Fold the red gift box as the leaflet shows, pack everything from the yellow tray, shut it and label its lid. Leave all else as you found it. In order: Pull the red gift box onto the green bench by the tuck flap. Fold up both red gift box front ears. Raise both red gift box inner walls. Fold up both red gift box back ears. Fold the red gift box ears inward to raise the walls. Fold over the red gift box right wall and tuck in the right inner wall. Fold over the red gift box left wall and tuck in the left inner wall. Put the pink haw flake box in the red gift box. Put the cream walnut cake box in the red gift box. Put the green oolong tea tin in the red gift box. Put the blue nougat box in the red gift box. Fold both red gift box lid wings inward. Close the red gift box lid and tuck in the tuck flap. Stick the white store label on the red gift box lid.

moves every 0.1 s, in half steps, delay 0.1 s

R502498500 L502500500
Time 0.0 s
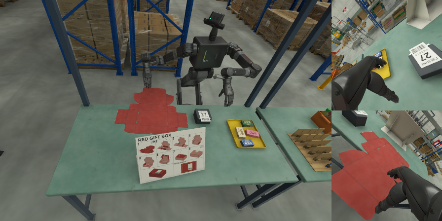C545 R478718556500600500522500402096t515488623i521606624m504606625r487607622l472604602e504706637 L630703496500600500478500598096t515512623i521394624m504394625r487393622l472396602e698664552

R507504513492502499500t500505501i500495501m500495500r500495500l500497502
R515512533478504496500l500496502
R521520548467506493500t500508501i500493501m500495500r500495500l500496502
R523522554463508494500t500507500i500494500m500495500r500495500l500497501
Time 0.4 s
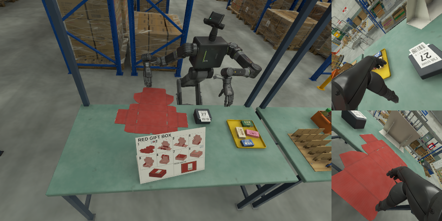C545 R480720560502599490520490402094t515493624i521601625m504602625r488602622l472601604e510709640 L630703496500600500478500598096t515512623i521394624m504394625r487393622l472396602e698664552

R523522554463508494500i500490500m500490500r500490500l500495503
R523524552463506494500t500505500i500496500m500489500r500490500
R521528548463506494500t500506500i500493500m500488500r500488500l501492504
R518530544465508491500t500507500m500495500r500495500l501493503
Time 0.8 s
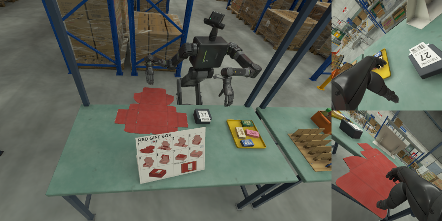C545 R484725570506593464514463408076t515500624i521592626m504591625r488591622l472596607e531719647 L630703496500600500478500598096t515512623i521394624m504394625r487393622l472396602e698664552

R518534538465508491500t500511500i500490500m500495500r500495500l500491502e580532480
R515536533465506493500t500511500i500496500m500495500r500495500e572538459
R515554529465506493500t500505500i500496500m500495500l500496500e564544433
R515574527465506493500t500504500i500496500m500495500r500495500l500496500e552546413
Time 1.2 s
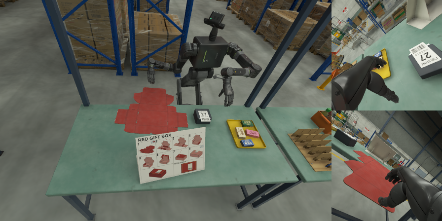C545 R487732577508580441507440420057t515512624i521583626m504583625r488584622l472585609e549726643 L630703496500600500478500598096t515512623i521394624m504394625r487393622l472396602e698664552

R512584519469506493500t500504500m500499500e535538406
R507576507475504494500t501515498i500492499m500497499e512528416
R504552502484502498500t500503500i500498500m500498500e500516442
R502524498492500499500t500496500i500501500m500499500
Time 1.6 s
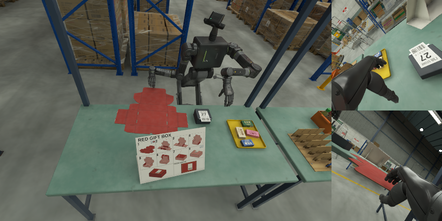C545 R489747580509565425500424435042t516521624i521577625m504580625r488580622l472582609e557734626 L630703496500600500478500598096t515512623i521394624m504394625r487393622l472396602e698664552

hold
R502498500 L504498500
hold
hold
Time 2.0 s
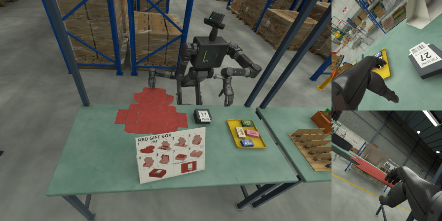C545 R489749580509564423500423436050t515515624i521579625m504579625r488580622l472582609e556735622 L630703496500600500478500598096t515512623i521394624m504394625r487393622l472396602e698664552

hold
R502496500
hold
hold
hold
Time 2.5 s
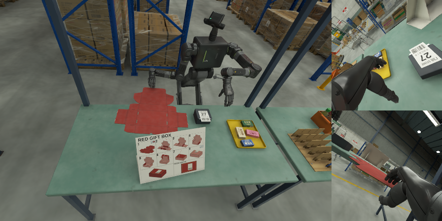C545 R489749580509564424500423436050t515514624i521579625m504579625r488580622l472582609e556735622 L630703496500600500478500598096t515512623i521394624m504394625r487393622l472396602e698664552

R504494481t500503500i500497500m500497500r500497500l500498500e502506476
R505490465t500505500i500495500m500495500r500495500l500496500e501510454
R506488457i500495500r500495500e502510441
R506488459t500506500i500493500m500494500r500493500l500494500e500506444
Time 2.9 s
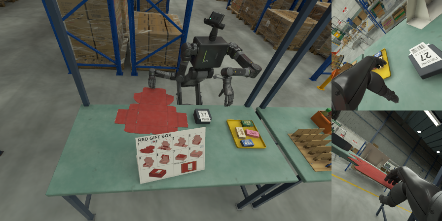C545 R490748576509564424500423436043t515517624i521576625m504576625r488576622l472579609e557736618 L630703496500600500478500598096t515512623i521394624m504394625r487393622l472396602e698664552

R505484473t500510500m500490500l500490500e500504456
R503482490t500510500i500493500m500493500r500493500l500489500e497502472
R502484500t500510500i500493500m500494500r500495500l500490500e497500486
R500486500t500502500m500495500r500495500
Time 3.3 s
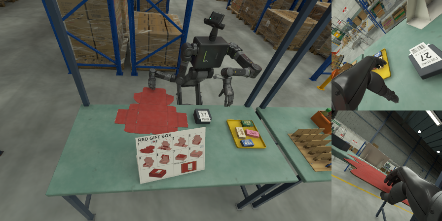C545 R490745571509564424500423436025t515527624i521568625m504567625r488569622l472568610e557737609 L630703496500600500478500598096t515512623i521394624m504394625r487393622l472396602e698664552

R500490500t500497500i500495500m500495500r500495500
Rt500502499i500498499m500500499r500493500l500498500
Rt501516496i500492498m500498499r500496500l501500500
Rt502526492i500489496m500496498r500496500l500498500
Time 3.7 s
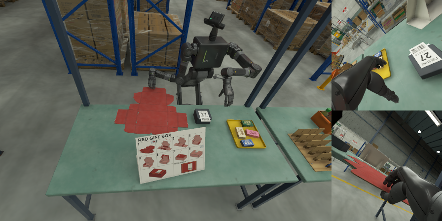C545 R490744571509564424500423436019t515529624i521562625m504563625r488562622l472563610e556736608 L630703496500600500478500598096t515512623i521394624m504394625r487393622l472396602e698664552

Rt503531486i499485494m500492497
Rt504529484i499483492m500491496
Rt504526486m500490496r501493497
Rt504526486i499481492m501488496r501492497l501498500
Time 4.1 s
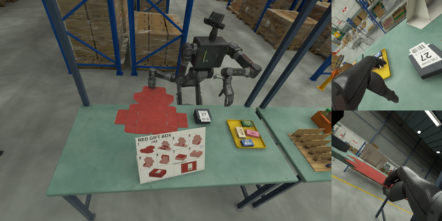C545 R490744571509564423500423436002t516543621i521558623m504561624r488560622l472561610e556736608 L630703496500600500478500598096t515512623i521394624m504394625r487393622l472396602e698664552

R498496498502502500500t504527485i499481492m501488495l501497500
R493492495i500481492r500495498l500497500e499500512
R485492489502504500500t505529483i503481492l500497500e496500520
R478492484502506500500e491498511
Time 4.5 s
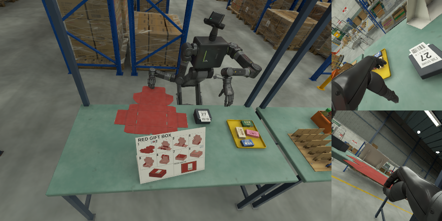C545 R489743571508564423500423436001t515542621i516556623m504559624r488558621l472558610e556736609 L630703496500600500478500598096t515512623i521394624m504394625r487393622l472396602e698664552

R470490479502508500500
R461488476502510500500
R457492474502510500500
R453494472502508500500
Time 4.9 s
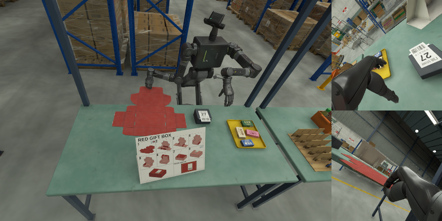C545 R482741566505564423497423436000t514542621i517556623m505559624r488558621l473557610e552736609 L630703496500600500478500598096t515512623i521394624m504394625r487393622l472396602e698664552

R449494471502508500500
R445494471
R439494470502506500500
R433494470
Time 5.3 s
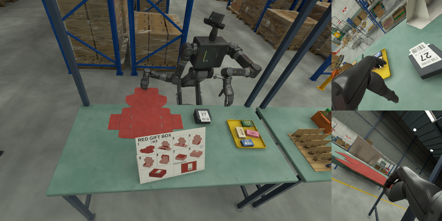C545 R471741560502563423495423436000t513542621i517555623m505559624r487558621l473557610e544735607 L630703496500600500478500598096t515512623i521394624m504394625r487393622l472396602e698664552

R429494471e436484482
R429494471
R435494472t508530484m500490496
R446494479
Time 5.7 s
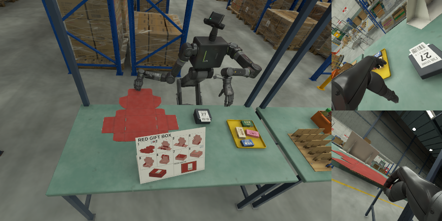C545 R456740554502563423494423437000t513542621i517555623m505559624r487559621l473557610e531732603 L630703496500600500478500598096t515512623i521394624m504394625r487393622l472396602e698664552

R469496489
hold
hold
R502498500
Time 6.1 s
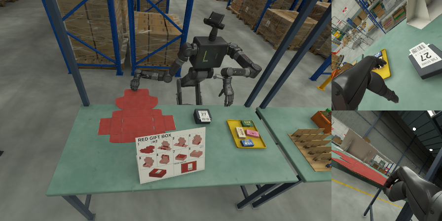C545 R450740552502564423494423436000t513542621i517555623m505559624r487558621l473557610e523728603 L630703496500600500478500598096t515512623i521394624m504394625r487393622l472396602e698664552

Rt509530483
R502498500494502501500
R504498502478502502500
R504500504466504503500
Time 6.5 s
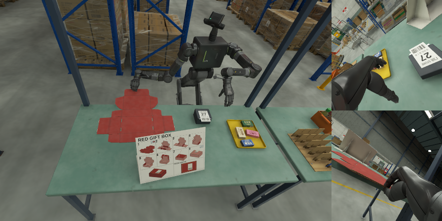C545 R450739552501560420494421440000t514542621i517555623m505558624r488558621l473557610e524729602 L630703496500600500478500598096t515512623i521394624m504394625r487393622l472396602e698664552

R504500504462504504500t509532482i503480491m500489495l500498500
R502500502462506506500
R498500500462510506500
R494502499464512506500l500497499
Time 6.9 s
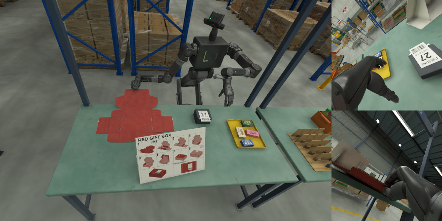C545 R450739552497537407496407463000t515543621i519555624m504556624r488557621l472556610e523728599 L630703496500600500478500598096t515512623i521394624m504394625r487393622l472396602e698664552

R491502495466514505500
R485500491470514505500
R477500488476514504500
R466500483484514504500
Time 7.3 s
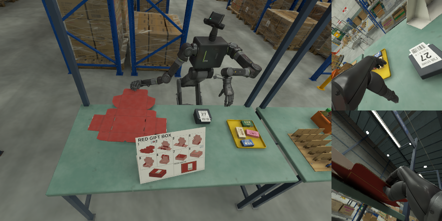C545 R447739551487514402497401486000t516544621i519555624m504556624r488556620l472555609e520726595 L630703496500600500478500598096t515512623i521394624m504394625r487393622l472396602e698664552

R458498480494514501500
R458496478500512500500
R464496479500510500500t506529483i500478490r500498500l500499500
R477498486
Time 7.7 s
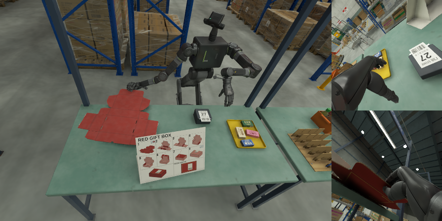C545 R439739546478509403498400492000t516544621i519556624m504556624r488556620l472555609e512721595 L630703496500600500478500598096t515512623i521394624m504394625r487393622l472396602e698664552

R489498493
R500498498502502500500i497482491r500497499l499498499
R502496500
Rt502530482i495485492
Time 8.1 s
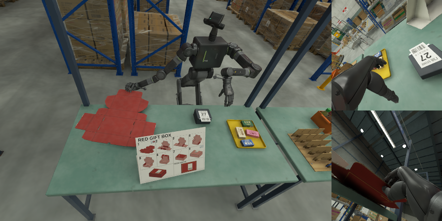C545 R436739545476509403498400491000t520543622i528554625m504555623r487556621l473555609e508718595 L630703496500600500478500598096t515512623i521394624m504394625r487393622l472396602e698664552

R502496500500500498500i492489495m500493497
Ri493486493l501498499
Rt501529483i495481491m501492496
Rt501530483i496479490m501490496l503497499
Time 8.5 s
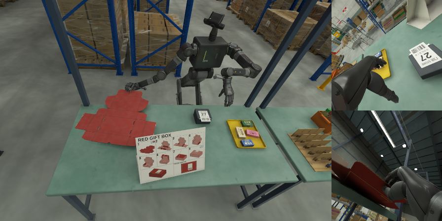C545 R436739545476509403497400491000t519544621i524556625m503556624r487556621l472555609e508718595 L630703496500600500478500598096t515512623i521394624m504394625r487393622l472396602e698664552

Ri494481491l502498499 B501496500
B504486500
R500500500i499476488 B508473500
Ri502475487m502490495l501500500 B510464500
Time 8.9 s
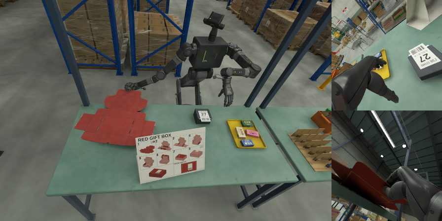C545 R433738544476509403498400492000t516544622i517556624m503555624r487555621l473554609e506718594 L628703495500600500478500598096t515512623i521394624m504394625r487393622l472396602e696664551

B510464499
Rt503531482i500477488l500499500 B508472499
B504486500
hold
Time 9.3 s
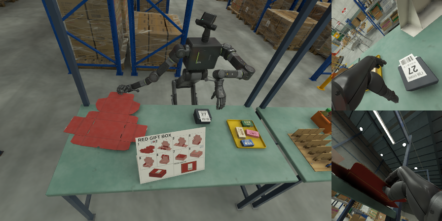C545 R418741536476510403497400491000t517543622i520555625m504555624r487556621l473555609e492718587 L612703486501600500479500598096t515512623i521394624m504394625r487393622l472396602e682664544

hold
hold
hold
Rm501490495r500498500l499499500
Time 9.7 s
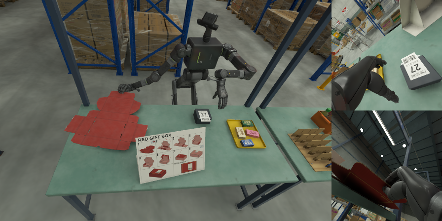C545 R421738537476509403498400492000t517543622i520555625m504555624r487556621l473555609e493719586 L616703488500600500478500598096t515512623i521394624m504394625r487393622l472396602e683664544

hold
hold
Rt502531482m500489494r501496499l499498499
hold
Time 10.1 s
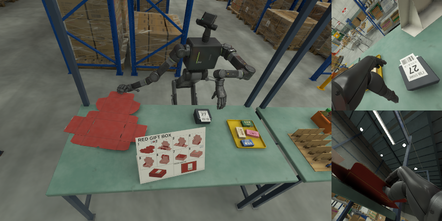C545 R419739536476509403497400491000t517543622i520555625m505555624r487556622l473555609e492718586 L614703487500600500478500598096t515512623i521394624m504394625r487393622l472396602e682664543

hold
hold
R505504491500502500500
R512510483500506502500
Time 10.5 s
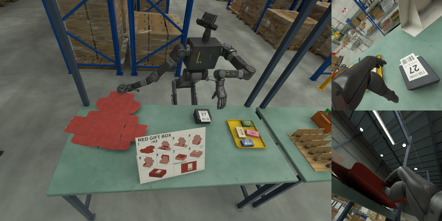C545 R420739536476509403497400491000t517543622i520555625m504555624r488555622l472554609e492718586 L614703487500600500478500598096t515512623i521394624m504394625r487393622l472396602e682664543

R520506474500512502500
R523496470500516502500
R525490463500518502500
R526488457500520502500
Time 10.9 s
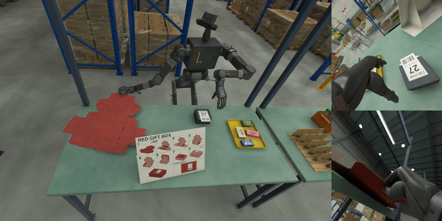C545 R423740531468509406499400491000t517543622i520555625m504555624r488555622l472554609e500723581 L614703487500600500478500598096t515512623i521394624m504394625r487393622l472396602e682664543

R528486453498520502500
R531486451500522500500
R533484449506522495500
R537482444511522491500
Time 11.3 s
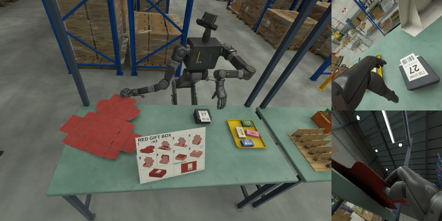C545 R428738521454510412498400491000t517543622i520555625m504555624r488555622l472554609e514727568 L614703487500600500478500598096t515512623i521394624m504394625r487393622l472396602e682664543

R540480440515522488500t501531482m501490495l501499500
R542482438517522486500
R537484448515518486500
R532488459513514487500
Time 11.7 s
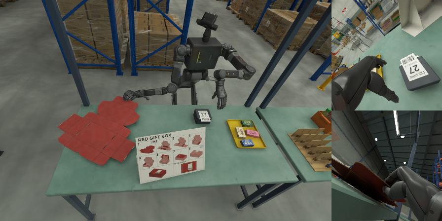C545 R436735509443523421487403481000t516543622i520555625m504555624r488555622l472554609e533726555 L614703487500600500478500598096t515512623i521394624m504394625r487393622l472396602e682664543

R527490463513512489500e553478463
R527492463513512489500e549474463
R527490463513512487500e549472465
R529490463513510485500e547470467
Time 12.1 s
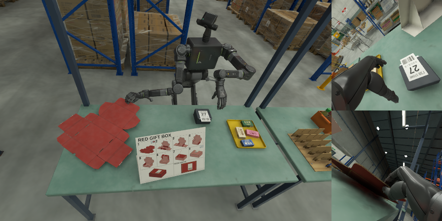C545 R441735501439535429477406473000t516543622i520555624m504555624r488555622l472554609e545721547 L614703487500600500478500598096t515512623i521394624m504394625r487393622l472396602e681664543

R527490465513510485500e542460458
R529490463513512485500e539444446
R535490450514514483500e543418429
R544488437516516478500e546394421
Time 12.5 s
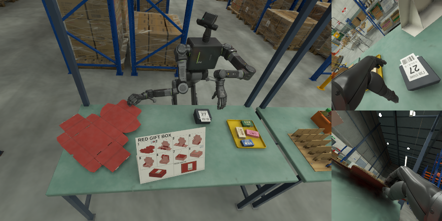C545 R446734494438548438465412467000t516542623i520554624m504555624r488555622l473554609e555713539 L614703487500600500478500598096t515512623i521394624m504394625r487393622l472396602e681664543

R544490437514516481500e537388428
R539492448511514485500e525400445
R523496472507508491500e511438469
R509498491t501534480i499479489l500499500
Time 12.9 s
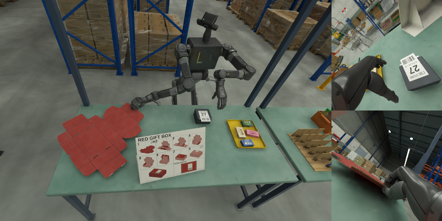C545 R455733482438560449452420464000t516541623i520554624m504555624r488555622l473554609e562692525 L614703487500600500478500598096t515512623i521394624m504394625r487393622l472396602e681664543

hold
R500496502
hold
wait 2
Re510524515
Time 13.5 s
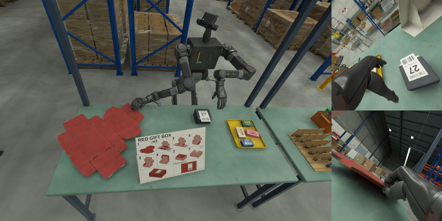C545 R455733482438561450452420463000t516541623i521554624m504555624r488555622l473553609e563689524 L614703487500600500478500598096t515512623i521394624m504394625r487393622l472396602e681664543

Re519550532
Re520562544
Re514560545
Re511560547
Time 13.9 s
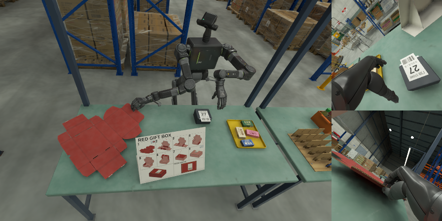C545 R455733482438561450452421463000t516541623i521554624m504555624r488555622l473553609e566698529 L614703487500600500478500598096t515512623i521394624m504394625r487393622l472396602e681664543

Re505558548
R506498495500502498500e505536534 L503496506500506500500
R516498480500506496500e511502509 L502496516498520502500
R528498461502510496500e518486494 L500496524496530502500
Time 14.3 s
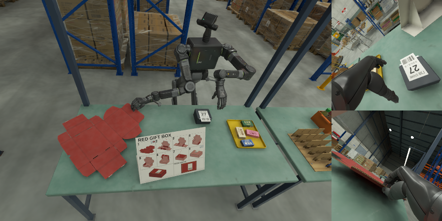C545 R455733481438561451451421463000t516541623i521554624m504555624r488555622l473553609e567709539 L614703487500600500480500598096t515512623i521394624m504394625r487393622l472396602e682664543

R537502444503514494500e517496504 L501498528496534502500
R533502443505516493500e498538536 L500498524498532502500
R529508451503512494500e468574567 L500496520498524502500
R527516463503508494500e456570563 L498496516500518502500
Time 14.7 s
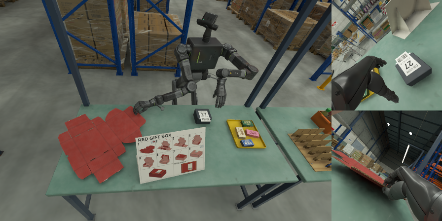C545 R461733471436564458446423466000t516541623i521554624m504555624r488555622l473553609e569711542 L614703492499600498502502600096t515512623i521394624m504394625r487393622l472396602e689665547

R527516465501508494500 L497496514500516500500
R525512463502508496500e467516509 L499498514498518500500
R526514455502510496500e462506498 L502498518498524502500
R527518451501510494500e457502490 L502498524498532502500
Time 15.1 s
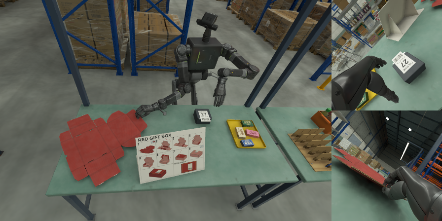C545 R466736464434566463442425468000t516541623i521554624m504556624r488555622l473553609e560722552 L613702495498600498515503599096t515512623i521394624m504394625r487393622l472396602e692665549

R524520457500510496500e459500488 L501496528498534502500
R517516472500506496500t500526487i499485493m501493497r500499500l500499500e467498489 L499496528498534502500
R509508487t500508497i500496498m500498499l500499500 L499496526498534502500
R502502496501500492500t500499500i499501500m500501500r500501500l500501500 L501496526498536502500
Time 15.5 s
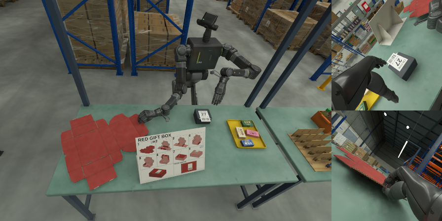C545 R471740456432566468440425472000t516541623i522554624m504556624r488555622l473552609e551723550 L613702499496600497537504593096t515512623i521394624m504394625r487393622l472396602e698666552

R491494495508500481500i499502500r500502500l500503500e508482475 L501498526498536504500
R483488492517500472500i499501500r500501500l500502500e510468459 L501498526498534504500
R479488490521500468500t500502499i500501500m500501500r500501500l500502500e511456447 L499498526498534502500
R483494494521500466500t500500499i500504500m500504500r500504500l500504500e511450445 L499496526496534502500
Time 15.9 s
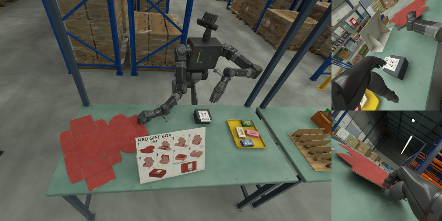C545 R469740454439575473432434468007t516535624i521556624m504558624r488556622l473554609e552719546 L613702504493600497559506580096t515512623i521394624m504394625r487393622l472396602e703667556

R487498495521500466500t500493499i500512501m500511501r500512500l500513500e503450445 L499496526496536502500
R494498499521498466500t499486499i500520500m500515500l499518501e495452452 L499496526498536502500
R502500502517498472500t499479499i499526499m500521500r500513500l500520501 L499498526498534502500
R511500507512500481500t499479500i500519500m500518501r500515500l500519500 L501496526498534502500
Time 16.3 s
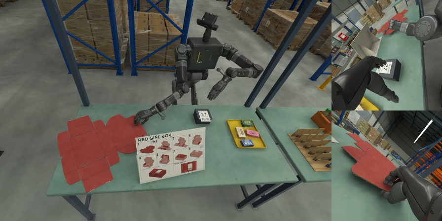C545 R468741453459590485419457460026t516527624i521568625m504568625r488566622l472566609e553710535 L612702509491600497577509563096t515512623i521394624m504394625r487393622l472396602e706667559

R519498514509500487500t500488501i500508501m500510501r500513500l501512500 L501498528498536502500
R526486518505498491500r500511500e517504504 L501496526498536502500
R528450517500490498500l500503500e512522521 L499498526498534502500
R528414517492482503500i500499500e503536532 L499498526498534502500
